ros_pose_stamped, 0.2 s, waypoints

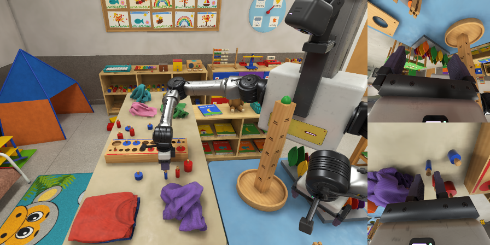R 423 -413 92, 0 0 -100, -70 -71 0, 26. L 381 162 287, -40 7 -91, -18 -98 0, 94. Base. Camera 885 141 754, -63 -59 -51, -69 73 0
right_pose: {position: {x: 0.4227, y: -0.4133, z: 0.0915}, orientation: {x: -0.925, y: 0.381, z: -0.001, w: 0.001}}
right_gripper: {position: 0.0256}
left_pose: {position: {x: 0.3811, y: 0.1616, z: 0.2872}, orientation: {x: -0.975, y: 0.087, z: 0.206, w: 0.016}}
left_gripper: {position: 0.0940}
base: {forward: 0.0000, left: 0.0000, turn_left: 0.000}

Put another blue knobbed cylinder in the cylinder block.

right_pose: {position: {x: 0.4234, y: -0.4137, z: 0.0825}, orientation: {x: -0.925, y: 0.381, z: -0.001, w: 0.001}}
left_pose: {position: {x: 0.3811, y: 0.1617, z: 0.2872}, orientation: {x: -0.975, y: 0.087, z: 0.206, w: 0.017}}
base: {forward: 0.0001, left: 0.0000, turn_left: 0.000}
